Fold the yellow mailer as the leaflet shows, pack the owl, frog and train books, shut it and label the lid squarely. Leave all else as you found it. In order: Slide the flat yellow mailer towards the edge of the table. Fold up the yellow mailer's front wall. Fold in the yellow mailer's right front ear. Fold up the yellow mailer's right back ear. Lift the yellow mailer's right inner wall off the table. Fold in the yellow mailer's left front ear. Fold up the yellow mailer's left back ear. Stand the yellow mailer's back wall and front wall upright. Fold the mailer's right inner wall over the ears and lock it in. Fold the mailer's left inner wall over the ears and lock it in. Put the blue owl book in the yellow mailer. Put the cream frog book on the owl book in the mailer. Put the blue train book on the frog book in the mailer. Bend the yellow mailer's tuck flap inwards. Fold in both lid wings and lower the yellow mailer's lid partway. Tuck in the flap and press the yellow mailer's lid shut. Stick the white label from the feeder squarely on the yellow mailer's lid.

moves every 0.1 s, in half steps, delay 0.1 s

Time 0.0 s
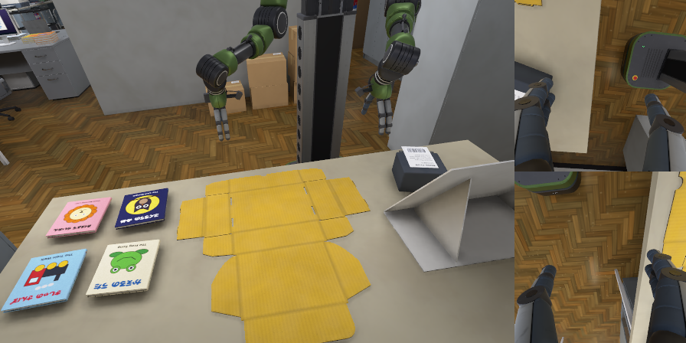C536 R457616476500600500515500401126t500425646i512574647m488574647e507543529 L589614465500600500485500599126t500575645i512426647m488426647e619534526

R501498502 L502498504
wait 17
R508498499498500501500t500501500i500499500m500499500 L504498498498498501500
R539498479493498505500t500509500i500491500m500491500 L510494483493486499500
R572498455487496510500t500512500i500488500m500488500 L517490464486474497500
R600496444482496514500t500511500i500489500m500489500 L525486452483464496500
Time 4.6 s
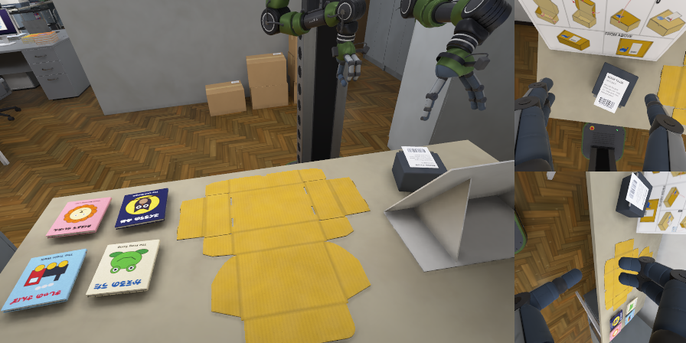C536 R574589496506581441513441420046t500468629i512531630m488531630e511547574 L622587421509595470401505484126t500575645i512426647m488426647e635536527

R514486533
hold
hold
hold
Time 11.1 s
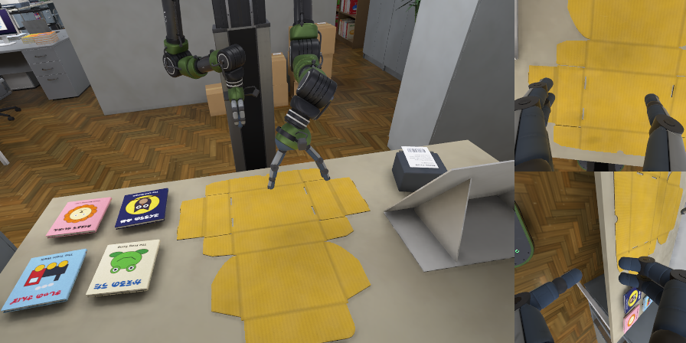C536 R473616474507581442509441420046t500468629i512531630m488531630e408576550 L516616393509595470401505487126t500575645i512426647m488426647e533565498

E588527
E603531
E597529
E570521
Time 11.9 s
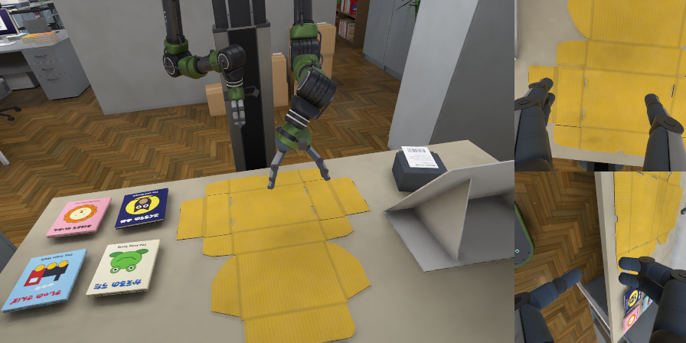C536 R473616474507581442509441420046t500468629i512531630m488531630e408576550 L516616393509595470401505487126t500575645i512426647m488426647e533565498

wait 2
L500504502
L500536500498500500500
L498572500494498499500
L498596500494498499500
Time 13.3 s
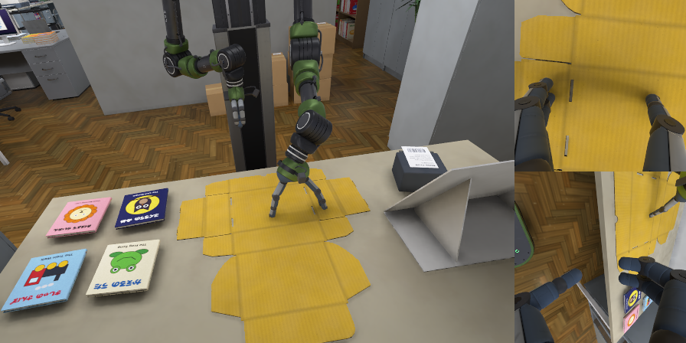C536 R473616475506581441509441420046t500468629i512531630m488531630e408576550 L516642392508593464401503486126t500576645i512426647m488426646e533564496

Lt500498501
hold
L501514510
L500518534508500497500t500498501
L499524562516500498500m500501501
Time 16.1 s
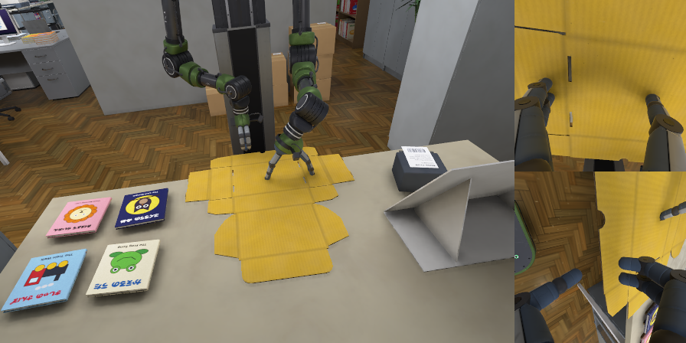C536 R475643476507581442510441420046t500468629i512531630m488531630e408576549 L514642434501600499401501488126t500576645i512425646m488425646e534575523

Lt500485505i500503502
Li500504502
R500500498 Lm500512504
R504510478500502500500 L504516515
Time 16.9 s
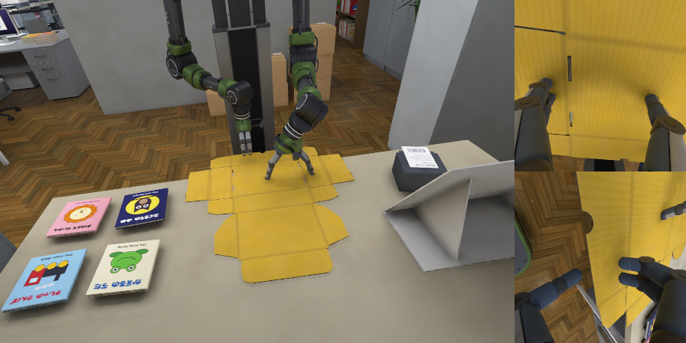C536 R476647468506581442508441419046t500468629i512531630m488531630e414577546 L514642435501600499401501488126t500575645i512425647m488427647e534575523

R503494470
R502482482
R501472494 Lm500510503
R500460496
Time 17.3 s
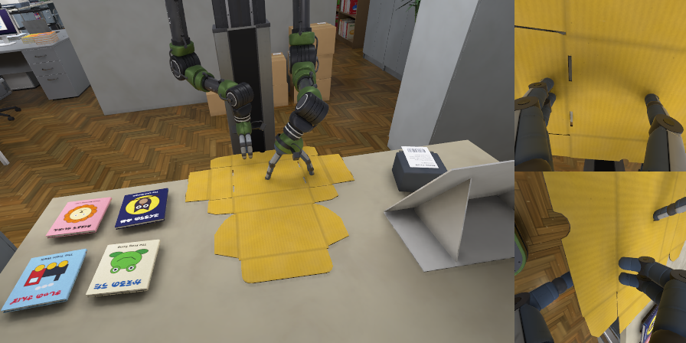C536 R477644464506581442509441419047t500467629i512531630m488531630e416578544 L514642435501600499401501488126t500575645i512427647m488427647e534575523

R501454492 Li500503501m500509503
R502452484t500502500
R505452476t500504499 Li500502501
R506454466
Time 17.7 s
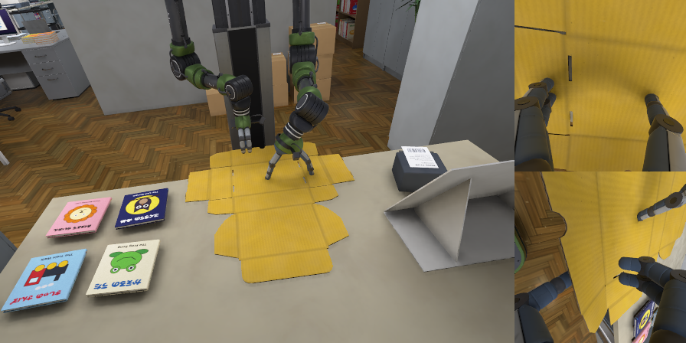C536 R477637462506581442508441420050t500464631i512531630m488531630e417578544 L514642435501600499401501488126t500575645i512427647m488427647e534576523

R507460458t500506498 Lm500508503
R506466450t500507498
R506472444 Li500502501
R507482440t500507499
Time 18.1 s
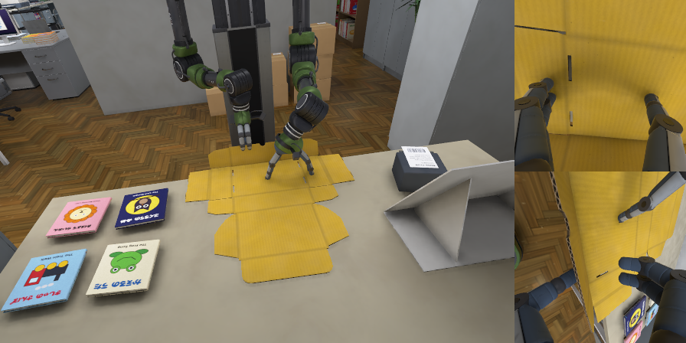C536 R478630454506581442508441419048t500466630i512531630m488531630e422578539 L514642435501600499401501488126t500575646i512427647m488427647e534575523

R507490438t500506499 Lm500507503
R509500441 Li500501501
R509508443
R508516449 Lm500507502
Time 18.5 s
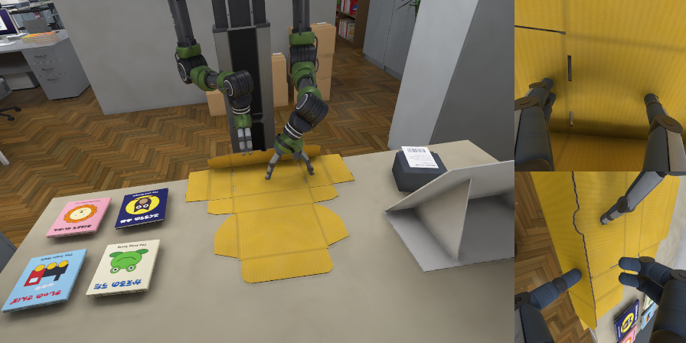C536 R479630443506581442509442419046t500468629i512531630m488531630e428579532 L514642435501600499401501488126t500575646i512426647m488427647e534575523

R505522452t500505499
R504524462 Lt500486504
R503524470t500502500
R503524472 Lm500506502
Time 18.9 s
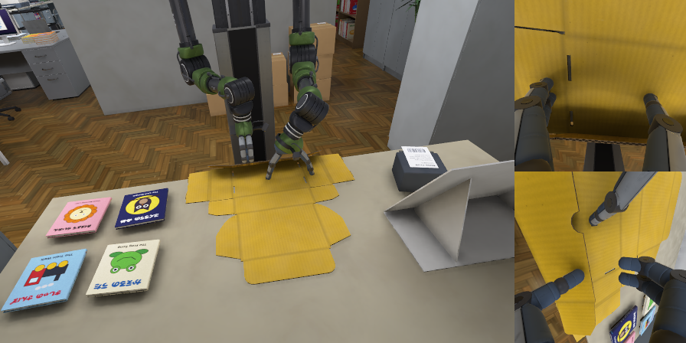C536 R479633437506582442509442419042t500472627i512531630m488531630e431578527 L514642435501600499401501487126t500573646i512426647m488427647e534575523

R503522474t500499502
R502520480t500497503 Lt500490504m500505502
R502516484496502500500t500496505 Lt500491503
Rt500495505 Lt500492503m500504501
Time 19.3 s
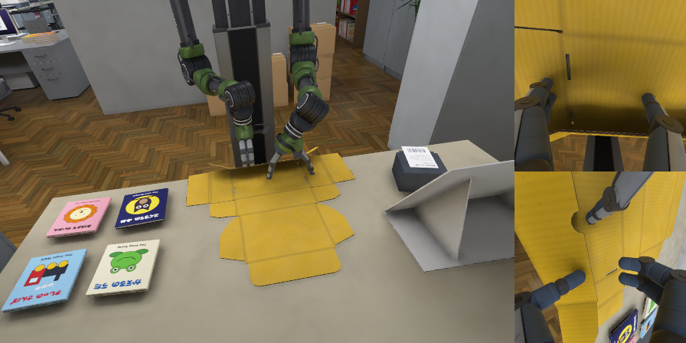C536 R480634436506582443509442419041t500473626i512531630m488531630e432578525 L514642435501600499401500487126t500571647i512426647m488428647e535575523

Rt500494506 Lt500493502
Rt500493506 Li500502500
R503508492t500488511i500504504m500504504 Lt500494502m500503501
R500484520t500476521i500512515m500512515 Lt500495502
R496460556t500473520i500518515m500518515
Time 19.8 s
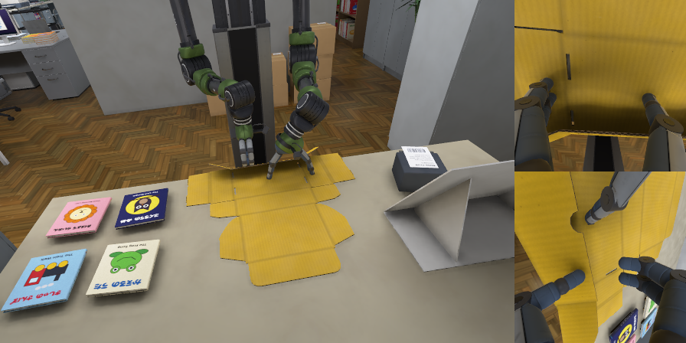C536 R480634436506582443508442419043t500472628i512532631m488532631e432578525 L514642435501600499401500487126t500572646i512426647m488428647e535575523

R487464595t500477515 Lt500496502m500502501
R479474614498502500500t500485505i500508504m500508504 Lt500496502
R463490613502508498500t500495501 Lt500496502
R451502595505516494500t500501498 Lt500497502i500501501m500501501
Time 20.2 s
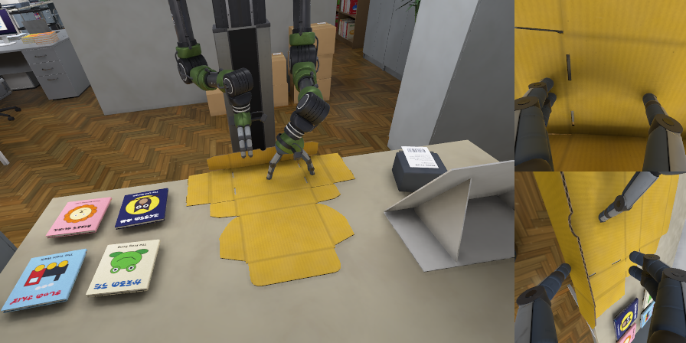C536 R477627452505581442507442419088t500445648i512550646m488550646e422578540 L514642435501600499401500487126t500573646i512427646m488428647e535576523

R449508559511528491500
R456508529514536487500t500503498 Lt500497501i500500501
R461506510516540486500 Lt500498500m500500501
R461506506516540486500t500501499 Lm500499500
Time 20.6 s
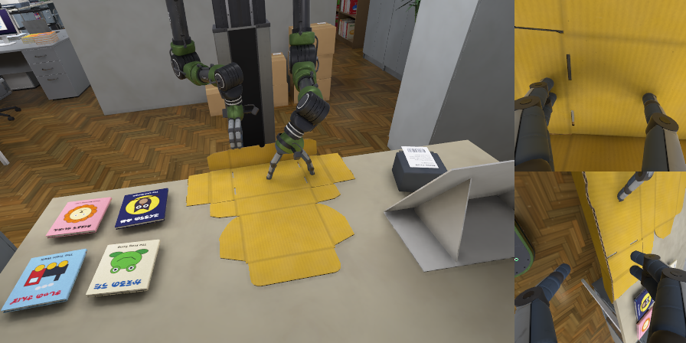C536 R468628462501585447490447416086t500447646i512551647m488551647e417577547 L514642435500600499401500487126t500573647i512426647m488428647e535576523

R461506504518540486500 Lt500499500
R463506506518540486500 Li500501499
R463506504516542486500 L501518512502502496500t500500501m500500499
R461506504516542486500 Lt500501500i500500499
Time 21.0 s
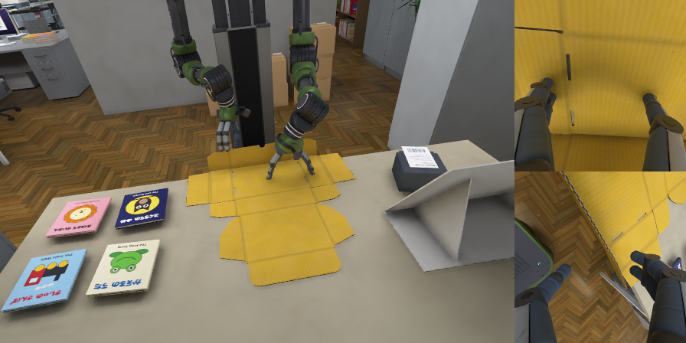C536 R462629463497589455467457416085t500448646i512551647m488551647e418577549 L514642435501600499401501487126t500573646i512426647m488427648e535576523

R461506504516540486500 Lm500499499
R461506506518540486500
R461506506515540488500
R461506504515540488500 Lt500501499m500498499
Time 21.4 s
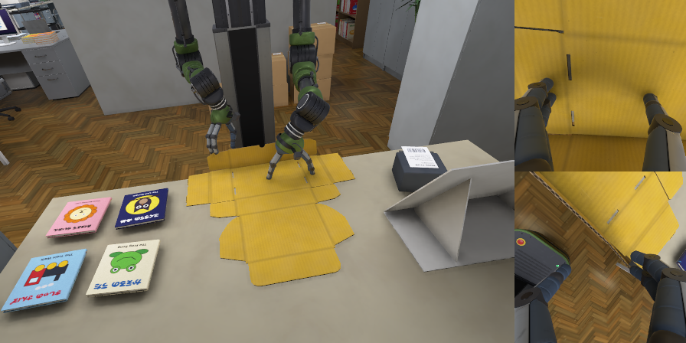C536 R455630464495594466443469424085t500448646i512551647m488551647e420577551 L514642435501600499401501487126t500574646i512426646m488427647e535576523

R461506504516540486500
R461504504516540486500 Lt500502499
R461504504516542486500 Li500500501m500498500
R461506506517540488500 Lt500502500
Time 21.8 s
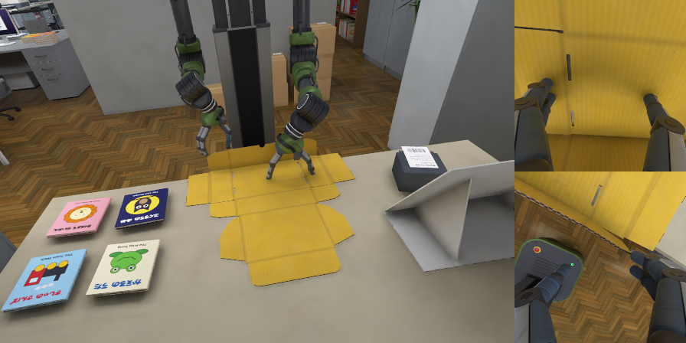C536 R448631464496597477423482439085t500448646i512551647m488551647e423577551 L514642435501600499401501487126t500574646i512426646m488427646e535576523

R459506505517540488500 Lt500503500i500500501m500498500
R459506505516540486500 Lt500503499m500498499
R459506503516542486500
R459506503516542486500 Li500499500m500497499
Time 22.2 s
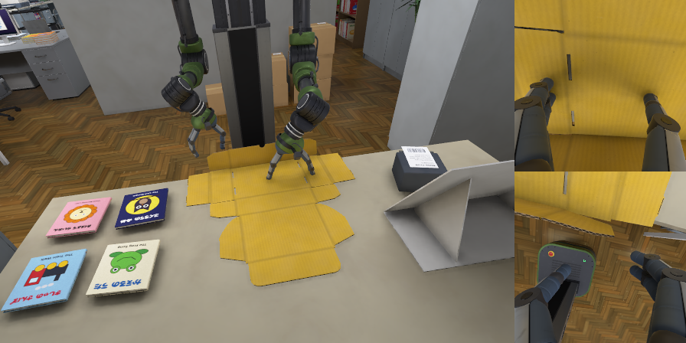C536 R441632466500599488409495460085t500448646i512551647m488551647e426577551 L514642435501600499401500487126t500574646i512426647m488427647e535576523

R461506504515540488500
R463506504515538488500 Lt500503499
R473504503511526491500
Lt500504499i500499499
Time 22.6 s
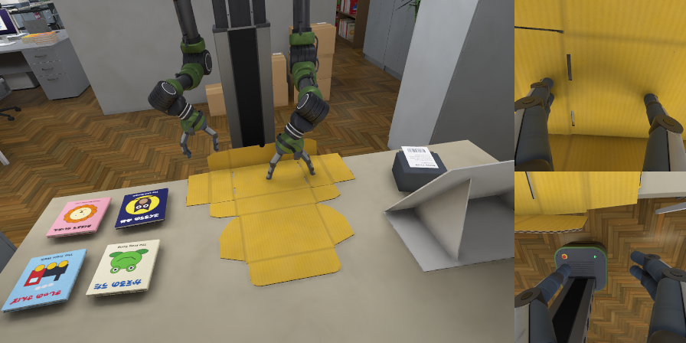C536 R434634466507600497401507484085t500448646i512551647m488551647e429577550 L514642435501600499401501487126t500574646i512426647m488425646e535576523

Lt500504498
Lm500501500
Li500499499
R500502496
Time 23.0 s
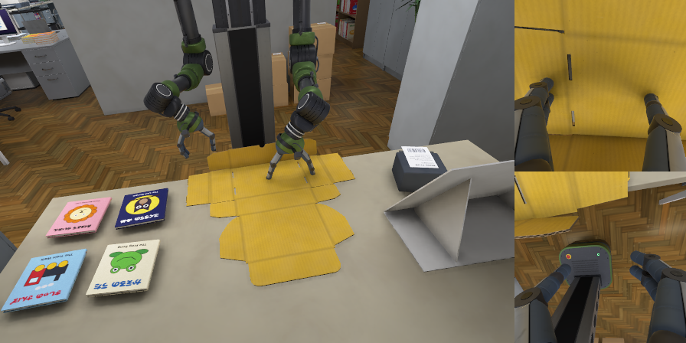C536 R433634466509600499401509490085t500448646i512551647m488551647e429577549 L515642435501600499401501487126t500575646i512426647m488424646e535576523

R502510468494494501500
R503516440488490501500 Lm500502501
R505514436
R504506446494496499500
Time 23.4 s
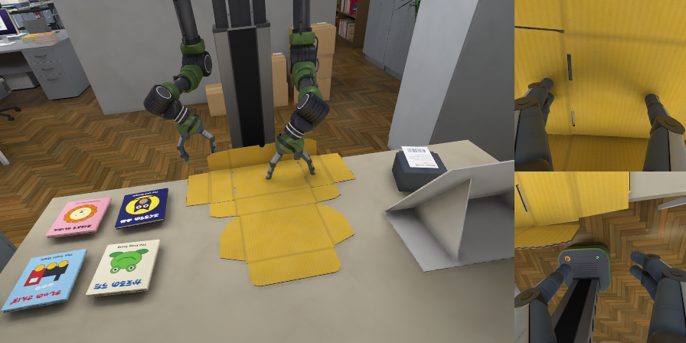C536 R433636460509600496401508486085t500448646i512551647m488551647e427578543 L515642435501600499401501487126t500576645i512426646m488425646e535576523

R505496454 Li500499500
R505490454 Lm500503501
R507490453
R510490451
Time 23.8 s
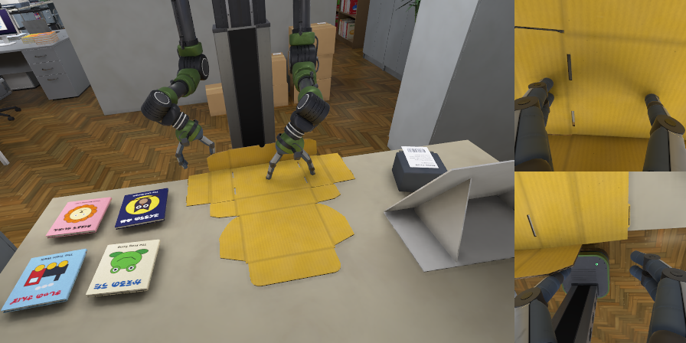C536 R434635452509599494401508485085t500448645i512551647m488551647e426579537 L515642435501600499401501487126t500576645i512426646m488425646e535576523

R515492453 Li500498500m500503502
R521494456
R527492461 Lm500504502
R532492465t500499500
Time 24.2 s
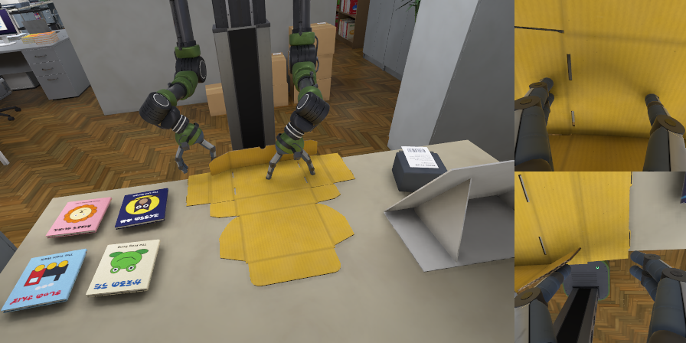C536 R436634443509599494401508485085t500448645i512551647m488551647e425579529 L514642435501600499401501487126t500576645i512426647m488425646e535576523

R539492472 Lt500502500i500499499
R545492479
R547492491 Lm500505502
R550492500 Lm500505501
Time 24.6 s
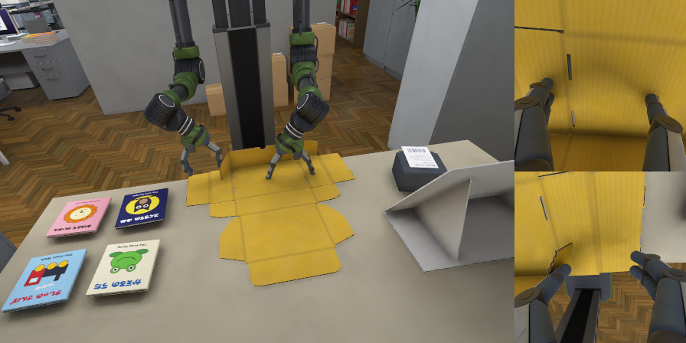C536 R444633437509599494401508485085t500448646i512551647m488551647e425578524 L515642435501600499401501487126t500576646i512426647m488425647e535576523

R553494512 Lt500501499i500498499
R556498520
R553502530
R546506537 L497516510m500505502
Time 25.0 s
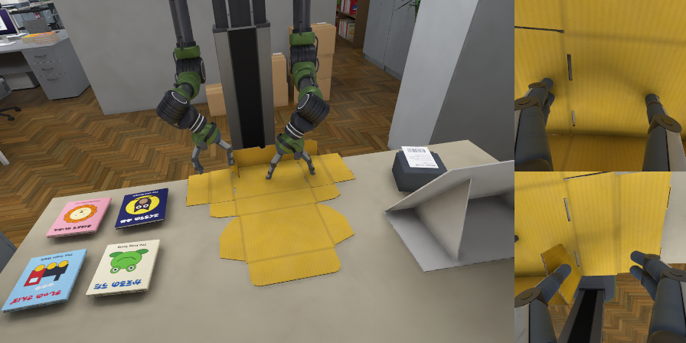C536 R454632440509599494401508485085t500448646i512551647m488551647e426578527 L515642435501600499401501487126t500576645i512426646m488425646e535576523

R539510545
R531512550t500498500
R518508536 Lt500501500
Lt500500499m500506503
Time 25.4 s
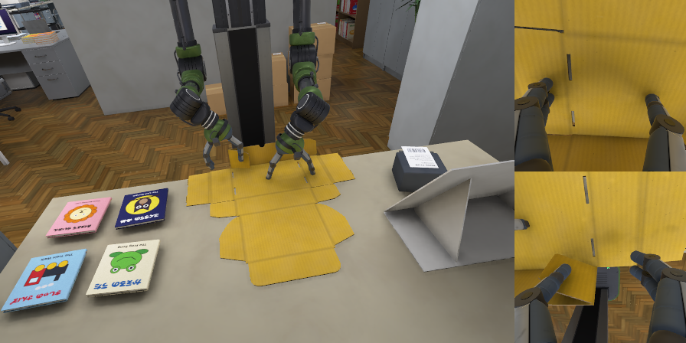C536 R461634447509599494401508485086t500448646i512551647m488551647e426579534 L515642435501600499401501487126t500576645i512426646m488425646e535576523

R502502504 Lt500500499
Lt500499500
Lt500500501i500499500
R498494498t500503500i500496500m500496500 Lm500507503
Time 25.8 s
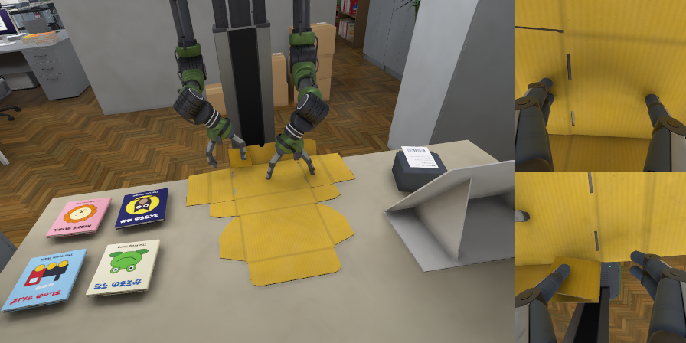C536 R461634448509599494401508485087t500447646i512551647m488551647e426579534 L514643435501600499401501487126t500575644i512425646m488425646e535576523

R494466483t500512495i500488493m500488493
R488438464
R483430438502500500500t500513489i500487487m500487487 Lm500507502
R479442415504500498500t500510492i500495497m500495497
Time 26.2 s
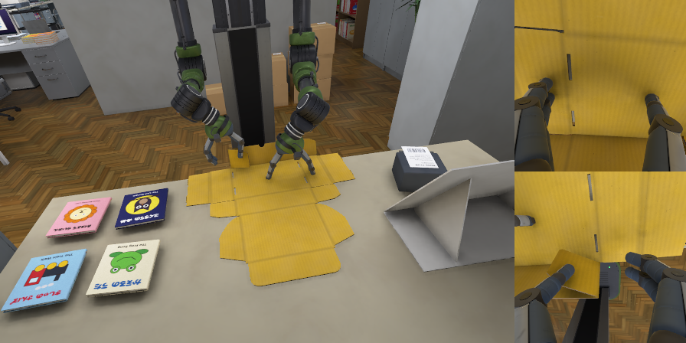C536 R460629446509599494401508485067t500456642i512540642m488540642e426579532 L514642435501600499401501487126t500576645i512426646m488425647e535576523

R476464395506500499500t500512497i500493499m500493499 Lm500507502
R473484384506500499500t500519493i500487496m500487496 Lt500499500
R470498376506500501500t500501494i500497493m500497493
R472506376506500501500
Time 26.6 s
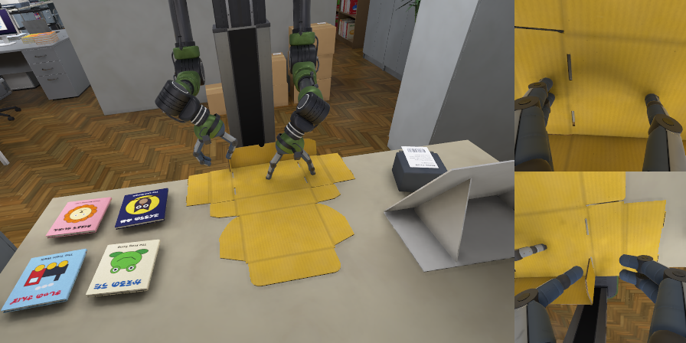C536 R456621428510599497402509485043t500471635i512531637m488531637e427576513 L515642435501600499401501487126t500576645i512426646m488426646e535576523

R481528385504500500500t500493498i500504497m500504497 Li500500501
R491554398504500500500t500497499i500502499m500502499 Lm500508503
R503582418
R511598437 Li500501500
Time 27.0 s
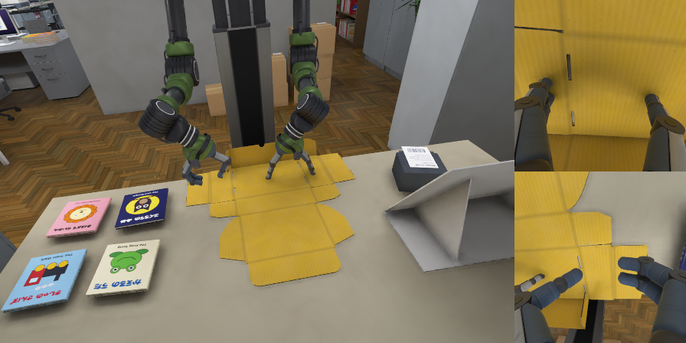C536 R453628405510599502402510486045t500468630i512531631m488531631e427565485 L514642435501600499401501487126t500575645i512425647m488426646e535576523

R514594463498500500500
R512576485 Lt500499501
R510550499
R512530503 Li500501500
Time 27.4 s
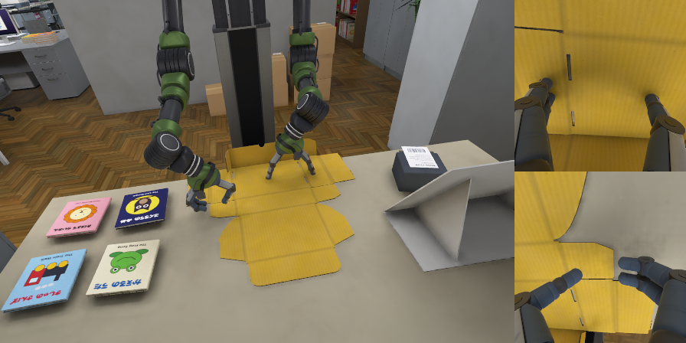C536 R455643398510599502402510486045t500468629i512531631m488531631e428557474 L514642435501600499401501487126t500575645i512425647m488426647e535576523

R516512504
R518504504
R516498504 Li500501500
R514494504 Li500502500
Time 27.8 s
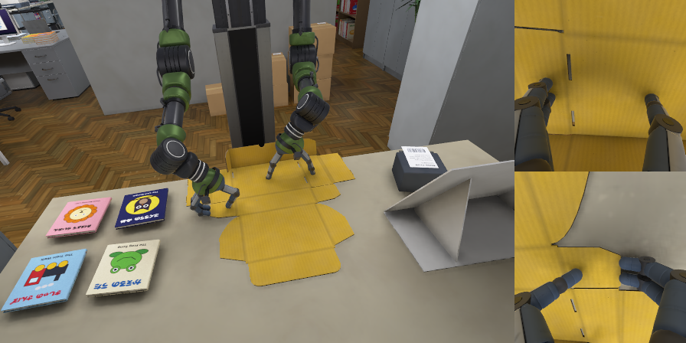C536 R457646398510600501402510486048t500468629i512533631m488533631e430556474 L514642435501600499401501487126t500575646i512425646m488426647e535576523

R510484503
R509474505i500496499m500495499 Li500502501
R513460506i500494498
R521452506i500493498m500493498
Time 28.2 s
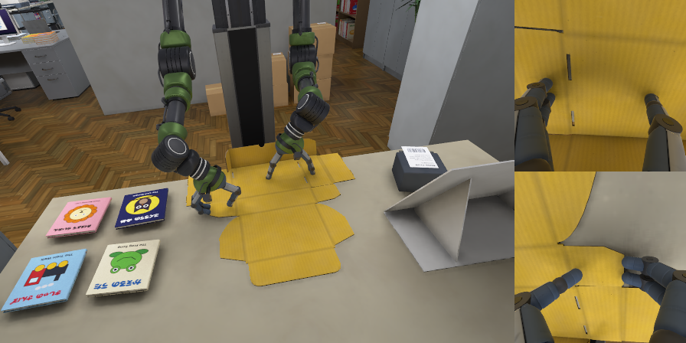C536 R458642398510600501402510486050t500468629i512536632m488536632e430559477 L514642435501600499401501487126t500575646i512425646m488426647e535576523

R533448508i500492498m500492498
R543446509i500491498m500491498 Lt500499500
R557452510i500490498m500490498
R569460514i500490498m500489498 Li500503501
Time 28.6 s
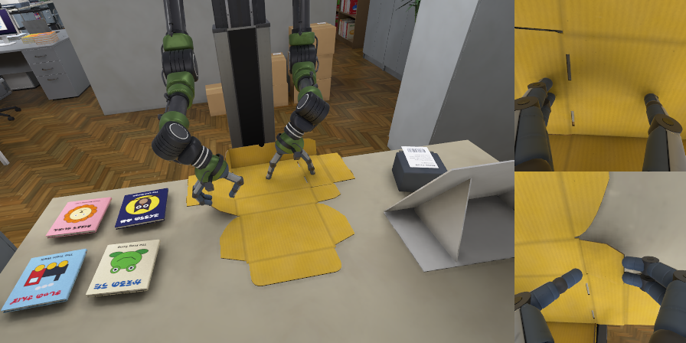C536 R463632399509600501401509486050t500468629i512535631m488535631e432561480 L514642435501600499401501487126t500575646i512425646m488426647e535576523

R581476515i500490498
R587496516m500491499
R587516516i500496501m500495501
R583532513i500501503m500500503
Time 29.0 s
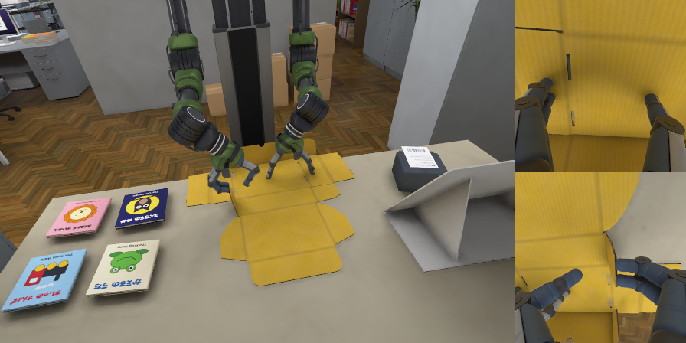C536 R477627401509600501401509485038t500468629i512523626m488523626e438561481 L514642435501600499401501487126t500575645i512426646m488426647e535576523

R569542512i500505504m500504504 Lt500499501i500502502m500506502
R557548511i500507504m500507505
R543546509i500506502m500506503
R533546508m500506502
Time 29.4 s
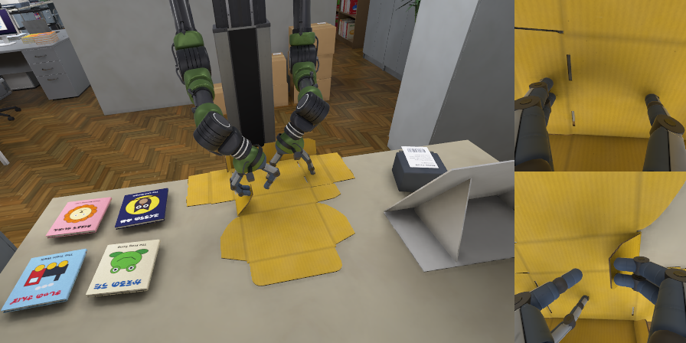C536 R489635403509600502402510486041t500468629i512527630m488526630e443559479 L515642435501600499401501487126t500575645i512426647m488427647e535576523

R522542504i500503500m500505501
R512536503m500504501 Lm500505502
R504522500 Li500503500
Rm500502500
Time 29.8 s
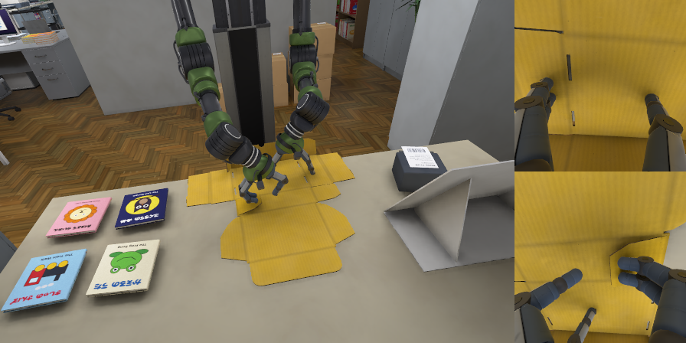C536 R493642404510600502402510486046t500468629i512530631m488531632e445556476 L515642435501600499401501487126t500575645i512426647m488427647e535576523

R500502500 Lm500505502
Lt500498501
Rm500501500
R498494500 Lm500505502
R488460499
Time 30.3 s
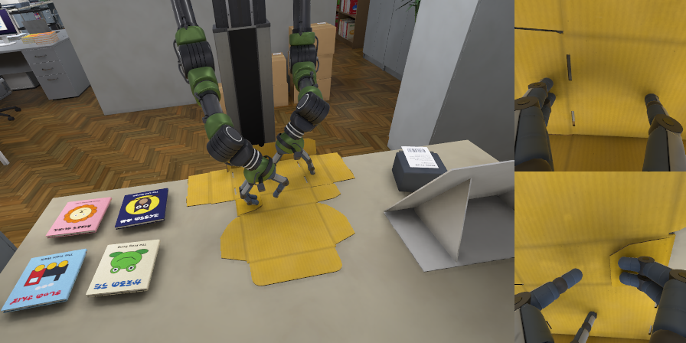C536 R493643404510600501402510486046t500468629i512531631m488532631e445556476 L514642435501600499401501487126t500575646i512426646m488426647e535576523

R474424497 Lm500504502
R458402499
R445402502m500499499
R420430509
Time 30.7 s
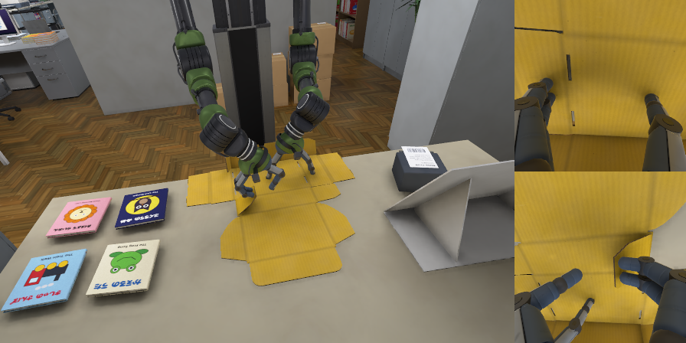C536 R488629403510599501402510486046t500468629i512531631m488533631e440562482 L514642435501600499401501487126t500575646i512426646m488426647e535576523

R396460514 Lt500499500
R379482520m500499500 Lm500504501
R375490520
R374494524
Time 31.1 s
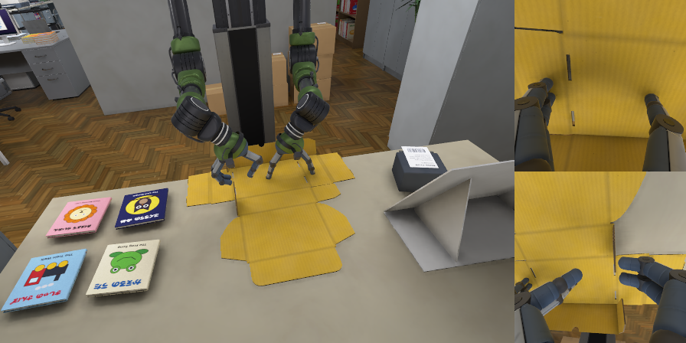C536 R473622405510599501402510486046t500468629i512531631m488532630e434565487 L514642435501600499401501487126t500575645i512426646m488426647e535576523

R380500533500498500500
R390512550496496500500 Li500503502
R402526567494492499500
R420542584492490499500 Li500503502
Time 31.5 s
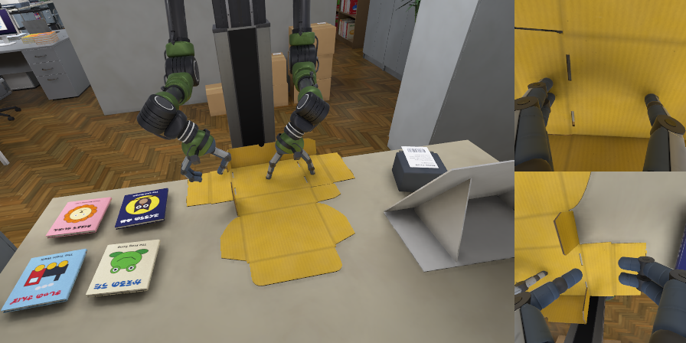C536 R451622411511599500402511485046t500468629i512531631m488531630e426570494 L514642435501600499401501487126t500575645i512426646m488426646e535576523

R435552593490488499500
R445556598488486499500 Lt500499501
R446558601488486499500
R446558601488486499500
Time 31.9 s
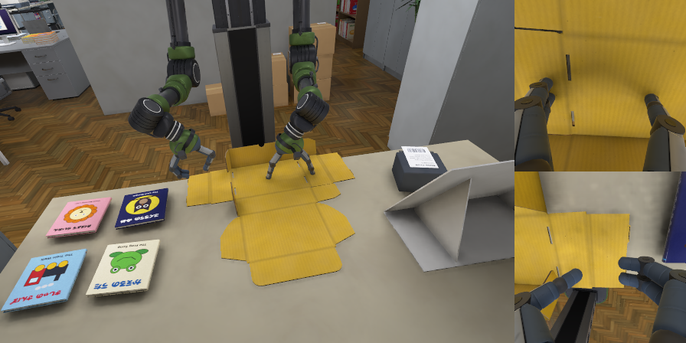C536 R436632429513599494404511476046t500468629i512531631m488531630e423577516 L514642435501600499401501487126t500575645i512426647m488426646e535576523

R449558597488486499500
R461564578491484495500
R478568554495480491500
R499564530497480492500 Li500503501
